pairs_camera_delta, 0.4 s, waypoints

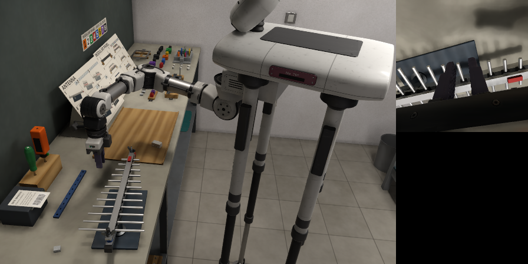R -351 109 1209, -5 85 53, 4 -53 85, 21. Base. Camera 917, 4 -85 -53

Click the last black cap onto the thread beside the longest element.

position x=-48 y=-77 z=+125 rotation rx=-0.2 ry=+1.6 rz=+1.0
